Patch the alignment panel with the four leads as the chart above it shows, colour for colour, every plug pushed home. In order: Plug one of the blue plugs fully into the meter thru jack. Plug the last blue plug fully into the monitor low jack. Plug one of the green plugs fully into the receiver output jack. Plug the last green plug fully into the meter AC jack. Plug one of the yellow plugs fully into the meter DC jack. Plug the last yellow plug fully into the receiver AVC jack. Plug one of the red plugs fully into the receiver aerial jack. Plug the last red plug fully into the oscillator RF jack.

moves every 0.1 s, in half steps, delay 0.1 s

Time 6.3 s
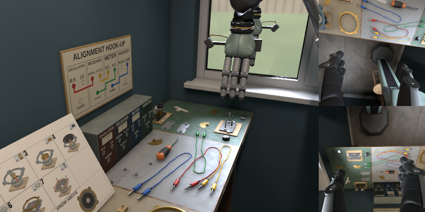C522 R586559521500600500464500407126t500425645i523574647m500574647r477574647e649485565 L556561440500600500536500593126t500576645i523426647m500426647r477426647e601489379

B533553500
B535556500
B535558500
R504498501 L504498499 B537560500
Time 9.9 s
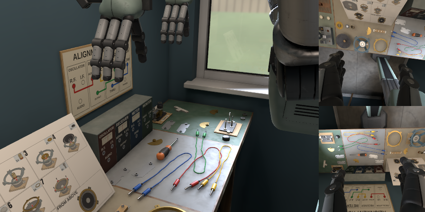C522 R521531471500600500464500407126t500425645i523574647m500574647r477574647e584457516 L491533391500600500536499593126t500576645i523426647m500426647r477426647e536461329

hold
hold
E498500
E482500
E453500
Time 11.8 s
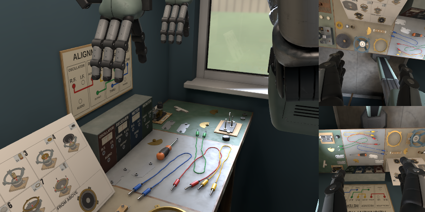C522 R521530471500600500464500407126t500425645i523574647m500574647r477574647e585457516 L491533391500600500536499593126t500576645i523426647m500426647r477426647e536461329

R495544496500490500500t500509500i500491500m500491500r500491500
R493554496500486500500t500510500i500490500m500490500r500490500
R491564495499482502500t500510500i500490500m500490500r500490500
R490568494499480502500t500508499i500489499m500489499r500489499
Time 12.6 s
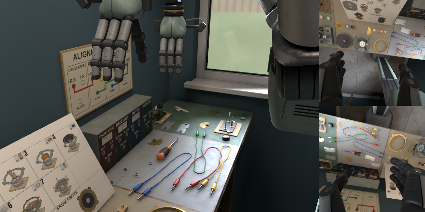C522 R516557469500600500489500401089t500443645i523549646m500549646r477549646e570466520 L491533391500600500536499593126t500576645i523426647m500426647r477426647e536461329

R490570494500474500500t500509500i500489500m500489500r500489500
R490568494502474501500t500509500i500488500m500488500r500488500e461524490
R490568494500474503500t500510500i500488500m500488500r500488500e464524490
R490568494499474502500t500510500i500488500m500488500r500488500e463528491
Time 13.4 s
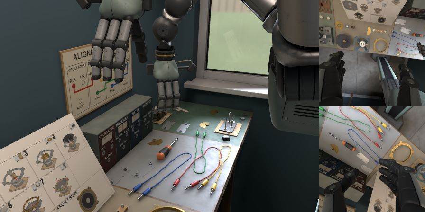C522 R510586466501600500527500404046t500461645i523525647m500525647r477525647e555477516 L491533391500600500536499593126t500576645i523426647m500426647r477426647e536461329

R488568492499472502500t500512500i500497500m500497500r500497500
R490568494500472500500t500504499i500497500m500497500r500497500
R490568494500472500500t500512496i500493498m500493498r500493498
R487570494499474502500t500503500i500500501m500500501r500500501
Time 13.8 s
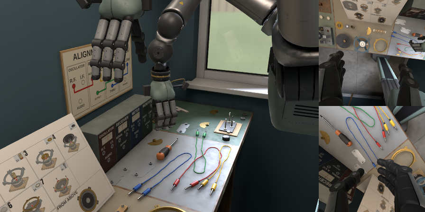C522 R507601464501600500547500412031t500473645i523521646m500521646r477521646e547485512 L491533391500600500536499593126t500576645i523426647m500426647r477426647e536461329

R487570494499476502500t500503500i500499500m500499500r500499500
R487566494500476503500t500509498i500497499m500497499r500497499
R485568492502476501500t500500501i500502500m500502500r500502500e468560488
R484568491500476500500e468574494
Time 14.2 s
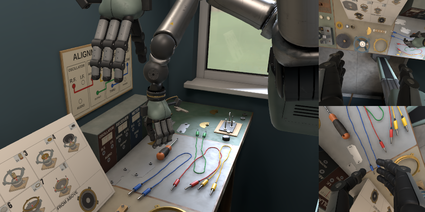C522 R503618462500600500565500424020t500480643i523517646m500517646r477517646e537499508 L491533391500600500536499593126t500576645i523426647m500426647r477426647e536461329

R482568490500478500500e473574495
R478566489499480502500
R474562488499482502500
R475562486502484501500e480566477
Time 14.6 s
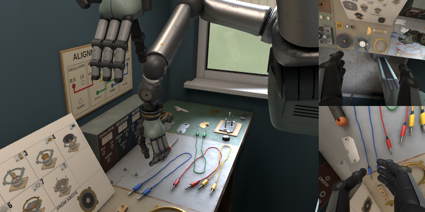C522 R499632460501600500575499434025t500478645i523520646m500520646r477520646e533510506 L491533391500600500536499593126t500576645i523426647m500426647r477426647e536461329

R481552489502488501500e485562481
R488542492
R491528498499498502500
R497516500
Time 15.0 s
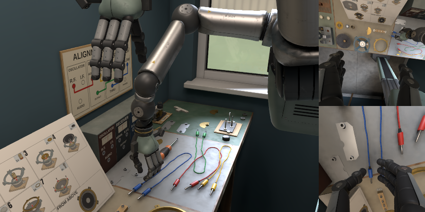C522 R494644457501600500580500441026t500478645i523521646m500521646r477521646e530522501 L491533390500600500536499593126t500576645i523426647m500426647r477426647e536461329

hold
R503500500
hold
hold
hold
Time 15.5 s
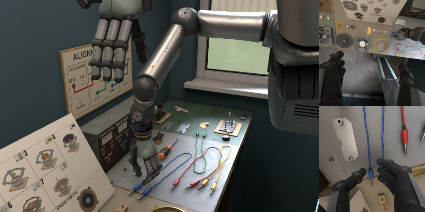C522 R493646457500600500581500441026t500478645i523521646m500521646r477521646e529524501 L491533390500600500536499593126t500576645i523426647m500426647r477426647e536461329

hold
hold
R506496502
hold
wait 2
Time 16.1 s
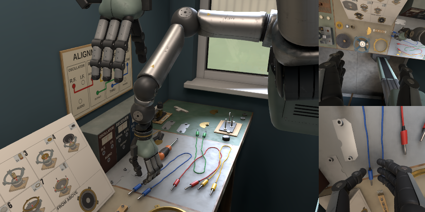C522 R493646457500600500581500441026t500478645i523521646m500521646r477521646e530524501 L491533390500600500536499593126t500576645i523426647m500426647r477426647e536461329

R492504493e497516495
R483512486e495532488
R483524486502500501500e493538481
R489532488
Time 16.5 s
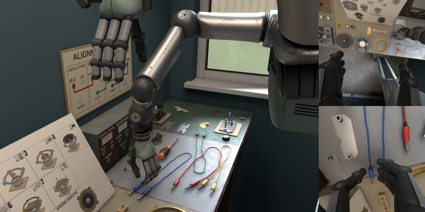C522 R491648455500600500581499441026t500478645i523521646m500521646r477521646e529529499 L491533390500600500536499593126t500576645i523426647m500426647r477426647e536461329

R495526493
R501518498
R503508503
hold
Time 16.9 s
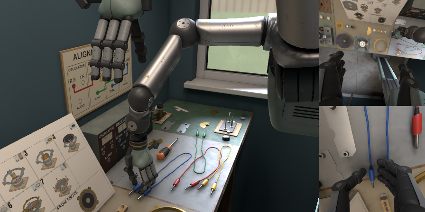C522 R489652454500600500581500441026t500478645i523521646m500521646r477521646e528532497 L491533390500600500536499593126t500576645i523426647m500426647r477426647e536461329

hold
hold
Rt500503500i500497500m500497500r500497500
Rt500505500i500495500m500495500r500496500
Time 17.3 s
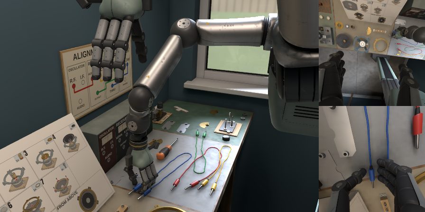C522 R489653454500600500581500441026t500478645i523521646m500521646r477521646e528532497 L491533390500600501536499593126t500576645i523426647m500426647r477426647e536461329

hold
Rt500505500i500495500m500495500r500495500
Rt500505500i500495500m500495500r500496500
Rt500505500i500495500m500495500r500496500
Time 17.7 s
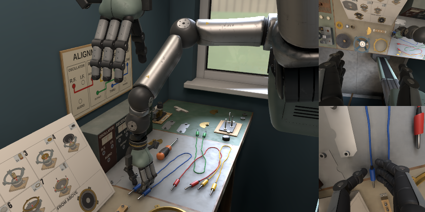C522 R489652454499600500580501441018t500480645i523515646m500515646r477516646e528532497 L491533391500600500536499593126t500576645i523426647m500426647r477426647e536461330

Rt500506500i500496500m500495500r500495500
Rt500506499i500497500m500497500
Rt500504499i500499500m500499500r500499500
R507506498t500506497i500498499m500498499r500499499
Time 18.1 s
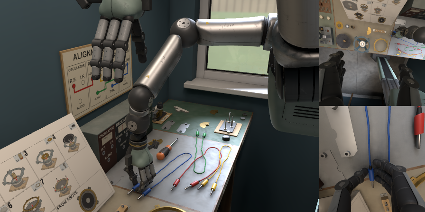C522 R489652454499600501580501441012t500483646i523511647m500511647r477512647e528532497 L491533390500600500536499593126t500576645i523426647m500426647r477426647e536461329

Rt500511496i500496498m500495498r500497498
Rt500513495i500495498m500493498r500495498
Rm500493497
Rt500512495i500497499m500494498
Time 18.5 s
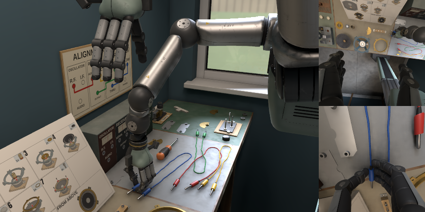C522 R489653454499600501581501441009t500485645i523508645m500511646r477511646e528532497 L491533390500600500536499593126t500576645i523426647m500426647r477426647e536461329

hold
Rr500496498
hold
R506496500t500517492i500494497m500490496r500493497
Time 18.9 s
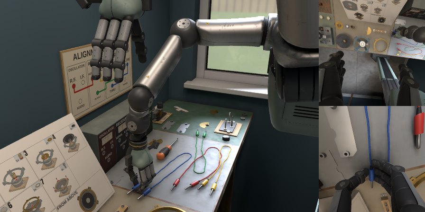C522 R489653454499600500581501441009t500485644i523507645m500511646r477511646e528532497 L491533390500600500536499593126t500576645i523426647m500426647r477426647e536461329

R506484500t500519491i500493497m500489496r500492497
R505466510500502500500t500519491
R507448522500506500500r500491497
R511434542500518500500
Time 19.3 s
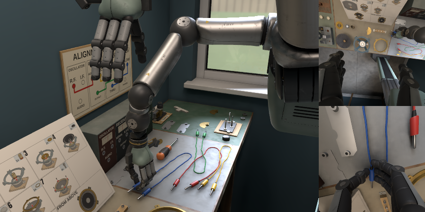C522 R490648455500600500580501440008t500487644i523507645m500512647r477511646e529528500 L491533390501600501536499593126t500576645i523426647m500426647r477426647e536461329

R517428563500534500500t500518491
R521430577500546500500
R521440582498550499500e535466573
R520454587498554499500e539470571
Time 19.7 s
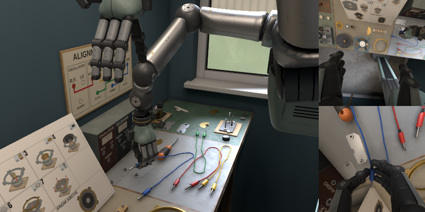C522 R493633469500600501561501421008t500487644i523507645m500512647r477511646e536518517 L491533391500600500536499593126t500576645i523426647m500426647r477426647e536461329

R520472587500554500500e538486565
R521492588501554498500
R519506588500554500500
R519520588500552500500
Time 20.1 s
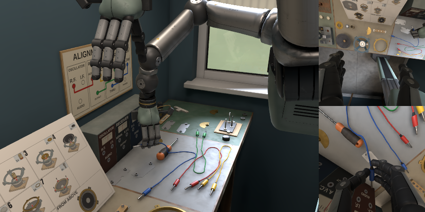C522 R496629487500600500525500403008t500487644i523507645m500512647r477511646e545518531 L491533390500600501536499593126t500576645i523426647m500426647r477426647e536461329

R520532592501552498500
R516538594501550498500
R508542594502548501500e529532533
R503542585502538501500e521526524
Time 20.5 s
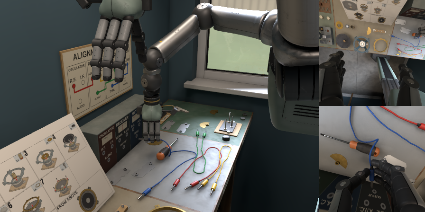C522 R499636508501600500486500401008t500487644i523507645m500512647r477511646e553524542 L491533391500600500536499593126t500576645i523426647m500426647r477426647e536461329

R496534565500520500500
R493524547500508500500
R495514527
R498506511
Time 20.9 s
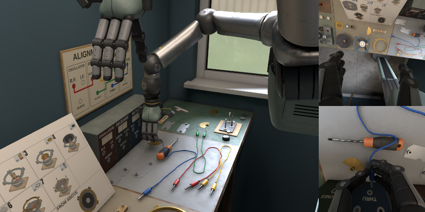C522 R498643520501600500472500404008t500487644i523507645m500512647r477511646e555527543 L491533391500600500536500593126t500576645i523426647m500426647r477426647e536461329

hold
R503498500
R503498500
hold
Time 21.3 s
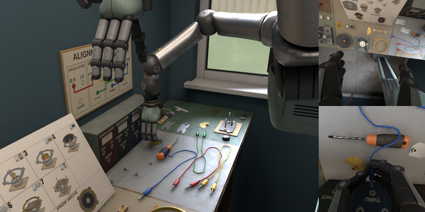C522 R498644522501600500472500404008t500487644i523507645m500512647r477511646e555528543 L491533391500600500536499593126t500576645i523426647m500426647r477426647e536461329

hold
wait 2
R503498497
hold
R501498498
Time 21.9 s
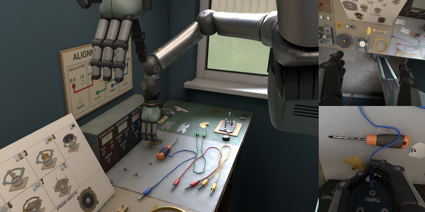C522 R498644522500600500472500404008t500487644i523506645m500512647r477511646e555528543 L491533391500600500536499593126t500576645i523426647m500426647r477426647e536461329

hold
hold
R491498498500508503500
R483496495500514503500
R483496498499512502500
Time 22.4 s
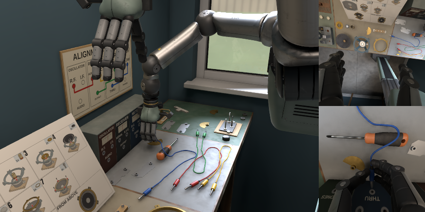C522 R496643521499600500468500405008t500487644i523506645m500512647r477511646e555528543 L491533391500600500536500593126t500576645i523426647m500426647r477426647e536461329

R486496504500504500500
R489498506
R490498505
R489498506
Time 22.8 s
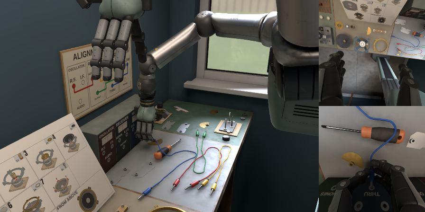C522 R493643522500600500465500406008t500488644i523507645m500512647r477511646e552529541 L491533391500600500536499593126t500576645i523426647m500426647r477426647e536461329

R488498505
R488500505500500503500
R489500506502500504500
R490498505
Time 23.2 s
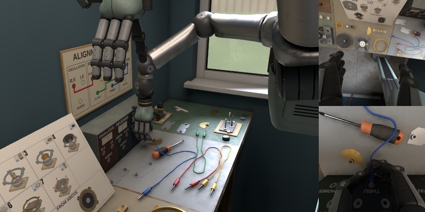C522 R491643523499600501465500406008t500488643i523507645m500513647r477511646e552530540 L491533391500600500536499593126t500576645i523426647m500426647r477426647e536461329

hold
hold
hold
hold
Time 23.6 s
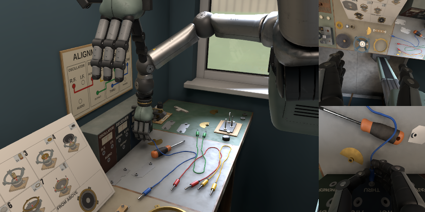C522 R490643523499600501465500406008t500488643i523507645m500513647r477511646e551530540 L491533391500600500536499593126t500576645i523426647m500426647r477426647e536461329

R499498502
R503498500500500503500t500512494i500497498m500491496r500494497
R508502497502504507500t500502499i500505500m500499498r500501499
R515504492503508508500t500494501i500510501m500504499r500506500
R521504489505508510500t500493502i500510502m500505500r500506501
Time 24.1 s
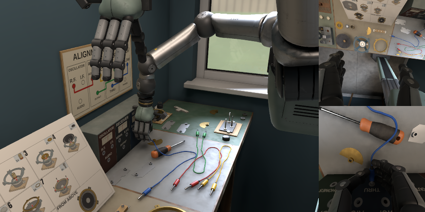C522 R490643523495600502463500407010t500487644i523509645m500514647r477512646e553530541 L491533391500600500536499593126t500576645i523426647m500426647r477426647e536461329

R521506489503508508500t500493501i500509502r500506501
R514502493502506507500t500496501i500504501r500503500
Rt500499500i500501500m500501500r500501500
hold
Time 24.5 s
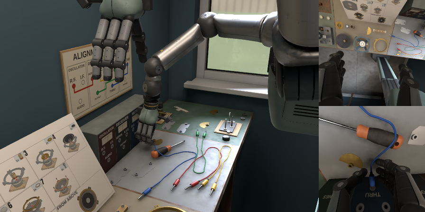C522 R494644522490599504459500409020t500480645i523518647m500518647r477518646e556530545 L491533391500600500536499593126t500576645i523426647m500426647r477426647e536461329

R500498500
hold
hold
Rt500502500i500499500m500498500r500499500
Rt500505500i500495500m500495500r500495500
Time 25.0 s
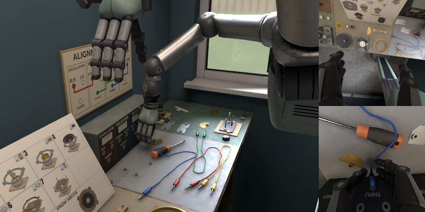C522 R493644522490599504459500409020t500480645i523518646m500518647r477518646e556530545 L491533391500600500536499593126t500576645i523426647m500426647r477426647e536461329

hold
Rt500505500i500495500m500495500r500495500
Rt500505500i500495500m500495500r500495500
Rt500505500i500495500m500495500r500495500
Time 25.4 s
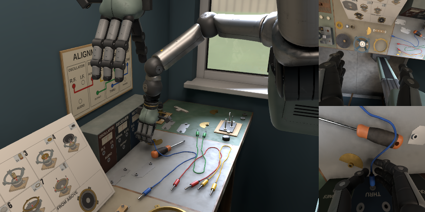C522 R493644522490599504459500409011t500485645i523513646m500513647r477513647e556530545 L491533391500600500536499593126t500576645i523426647m500426647r477426647e536461329

Rt500505500i500495500m500495500r500495500
Rt500499500i500495500m500495500r500500499
Ri500495500m500495500r500500499
Rt500499499i500494499m500499499
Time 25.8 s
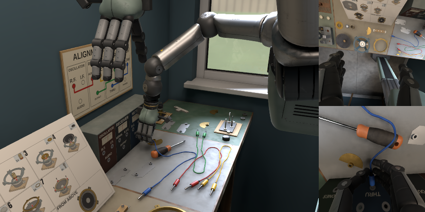C522 R493644522490599504459500409004t500487646i523508647m500508647r477512647e556530545 L491533391500600500536499593126t500576645i523426647m500426647r477426647e536461329

Ri500494500
Ri500494500
Rt500505498i500498499m500497499r500498499
Rt500511496i500496497m500493498r500495498
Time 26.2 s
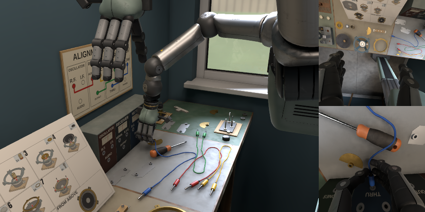C522 R493644522490599504459500409004t500485645i523504648m500507646r477512647e556530545 L491533391500600500536499593126t500576645i523426647m500426647r477426647e536461329

Rt500513495i500496497m500492498r500494498
R497498500i500496497
R492498503t500511495r500494498
R488498508t500512494i500496498m500492496r500493497
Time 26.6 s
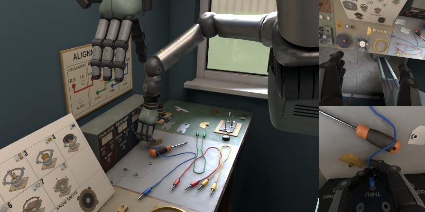C522 R493644521490599504459500409000t500489644i523501645m500506647r477511646e556530544 L491533391500600500536499593126t500576645i523426647m500426647r477426647e536461329

R484496510t500513494i500496498m500491496r500492497
R481496510t500515493i500495498m500490495r500491497e486496488
R477496511
R474496512
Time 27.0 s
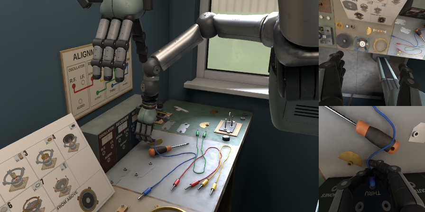C522 R491644523491600504459500409000t500490644i523500644m500506647r477511646e554530543 L492533391500600500536499593126t500576645i523426647m500426647r477426647e536461329

R477496511m500490496
R481496507
R482494505
hold
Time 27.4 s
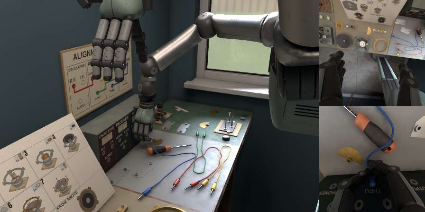C522 R489645524492600504459500409000t500491643i523498644m500506647r477511646e553531542 L491533391500600500536499593126t500576645i523426647m500426647r477426647e536461329

hold
hold
R481492507
hold
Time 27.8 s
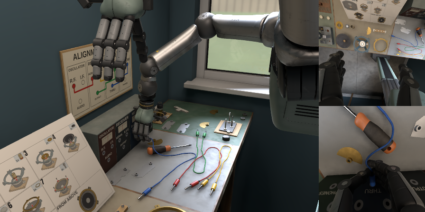C522 R489645524492600504459500409000t500491643i523498644m500506647r477511647e553531542 L492533391500600500536500593126t500576645i523426647m500426647r477426647e536461330

hold
R479492506
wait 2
R492492501t500511495i500500499m500493497r500492497
R503492497t500501499i500509502m500502499r500499499
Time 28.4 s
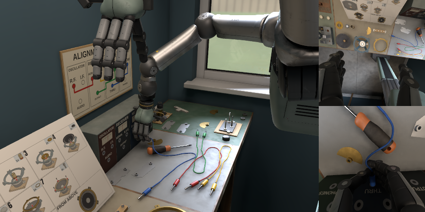C522 R489645524492600504459500409000t500491643i523498644m500505647r477511647e553531542 L492533391500600500536500593126t500576645i523426647m500426647r477426647e536461330

R504492495t500490501i500519503m500512500r500507500
R505490494t500487502i500519503r500509500
R508474494t500486501i500516501m500513500r500509500
R517456493t500491501r500505500
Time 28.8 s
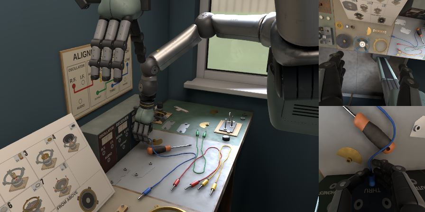C522 R489644523490599504459500409015t500482645i523515646m500515647r477518647e555529544 L491533391501600500536500593126t500576645i523426647m500426647r477426647e536461329

R526438486500498500500t500496500i500504500m500504500
R534430474498492499500e519452511
R532438445498476499500t500501500
R526454419500460497500
